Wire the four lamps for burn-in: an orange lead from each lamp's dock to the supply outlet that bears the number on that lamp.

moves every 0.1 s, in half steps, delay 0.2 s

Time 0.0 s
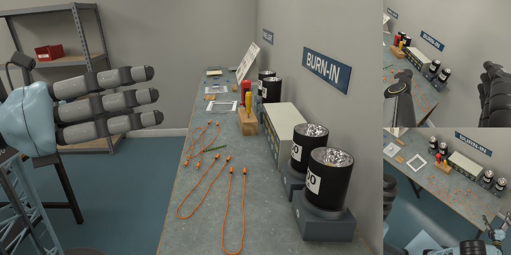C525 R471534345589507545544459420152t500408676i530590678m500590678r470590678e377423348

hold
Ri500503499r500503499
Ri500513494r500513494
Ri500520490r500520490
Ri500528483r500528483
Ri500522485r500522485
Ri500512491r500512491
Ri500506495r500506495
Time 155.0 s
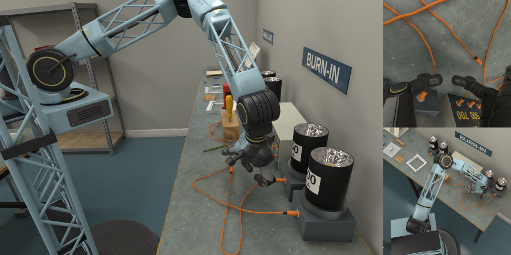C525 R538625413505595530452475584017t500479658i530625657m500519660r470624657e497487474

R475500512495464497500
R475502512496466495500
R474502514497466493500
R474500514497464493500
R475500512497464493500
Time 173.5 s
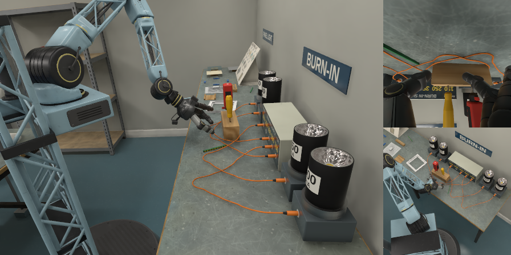C525 R510622510573569498504498600070t500452675i530624657m500546677r470624658e431471553

R525514528499500497500
R518510517
R511504509
hold
hold
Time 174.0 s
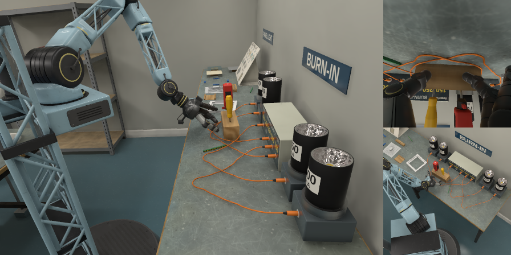C525 R516626519574567496505500600070t500452675i530624657m500546677r470624658e424479560

hold
R503500499
R506502499
R508502498
R513500499500498500500
R516498498
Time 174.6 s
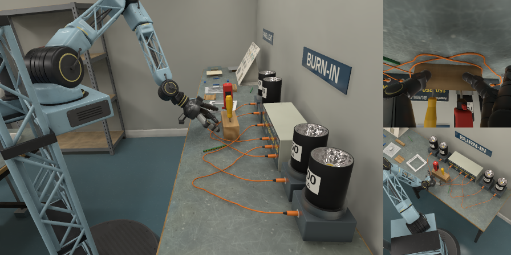C525 R517626519575567496505500600070t500452675i530624657m500546677r470624658e425479560

R518500498
R519500500
R519500503
R524498507500500500500
R528498509
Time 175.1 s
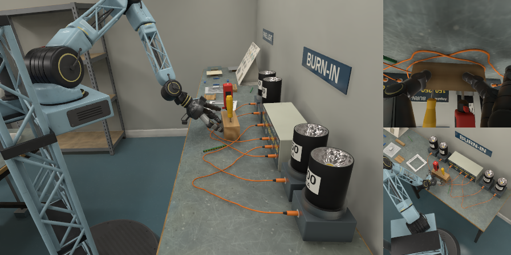C525 R520626518574567497504500600070t500452675i530624657m500545677r470624658e428479559

R528500512500502500500t500501500
R527500510m500502501
R528500512501502498500m500503501
R529500510
R528500509501502498500t500502500
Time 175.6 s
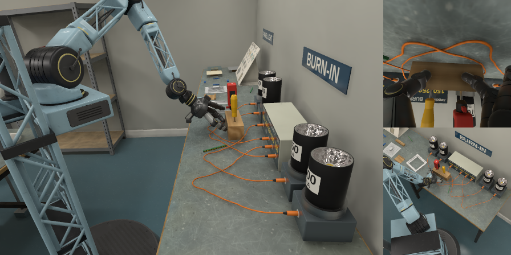C525 R526626520574567496505501600069t500451675i530624657m500544676r470624658e429480559

R528498509
R527500510500502500500m500503501
R527500510m500503500
R522500507
R517498504m500503500
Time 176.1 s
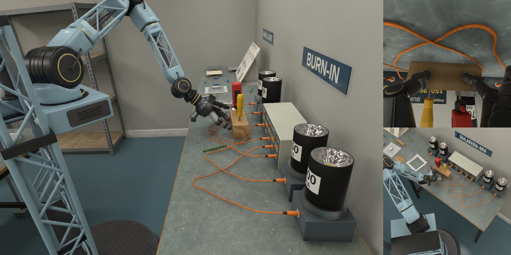C525 R532626523574567494508500600070t500452675i530624657m500545677r470624658e430481559

hold
hold
Rm500501500
hold
Rt500500501m500503502
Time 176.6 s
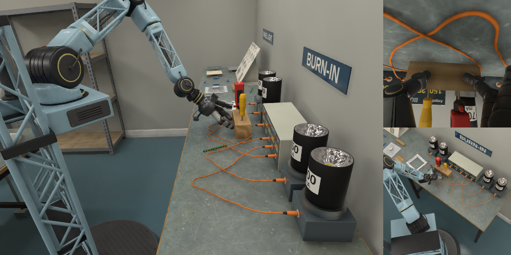C525 R534626524574567494508500600071t500452675i530624657m500547677r470624658e431482559

R499498502t500496501m500507502
R493496503t500491501m500512502
R481490504t500488501m500515501
R468482505m500507500
R460468510499496497500m500501499
R458456513501494496500
R458440516501492496500
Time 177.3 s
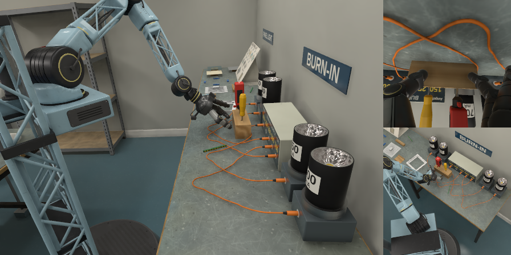C525 R530624524574567494508500600095t500442676i530624657m500560679r470624658e427479559

R461428520500490493500
R464422522500488493500
R465422525500488493500e442434471
R466420523500486493500
R466422523500486493500
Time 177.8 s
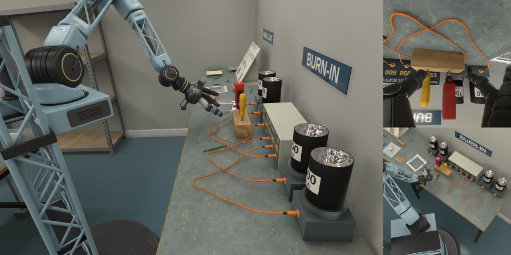C525 R519607529578563501499500600095t500440676i530624657m500558678r470624658e412465556

R468430520500490493500
R473442516500492493500
R482460512499494494500
R491474506499496497500
R497488505
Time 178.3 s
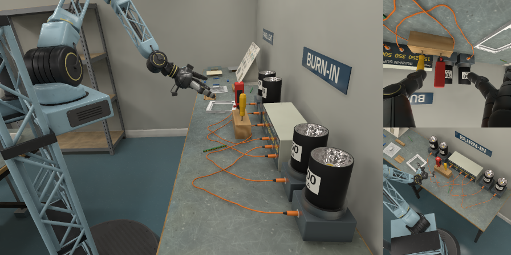C525 R511588535581558510487500599095t500440676i530624657m500558678r470624658e397449547

hold
hold
hold
hold
hold
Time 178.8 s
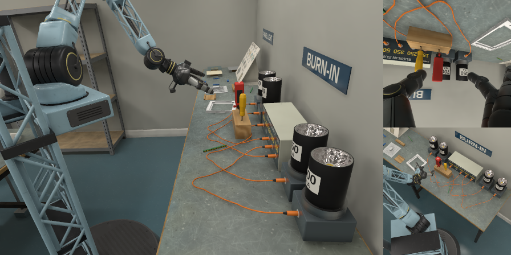C525 R509584536581557512486500599095t500440676i530624657m500558678r470624658e394446545

hold
hold
hold
hold
hold
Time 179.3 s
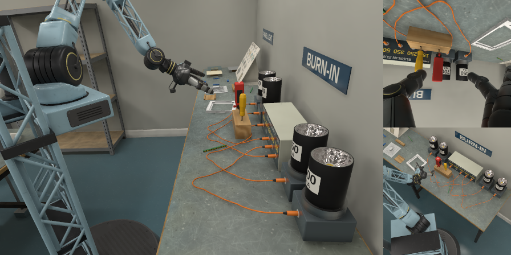C525 R509584536581557512486500599095t500440676i530624657m500558678r470624658e394447545

hold
hold
hold
hold
hold
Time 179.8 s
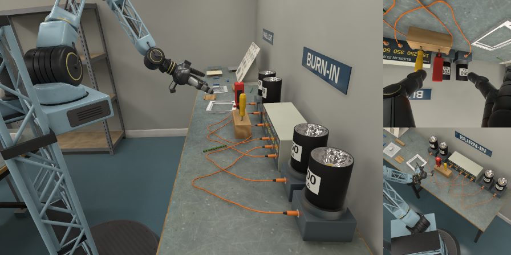C525 R509584536581557512486500599095t500440676i530624657m500558678r470624658e394447545

done
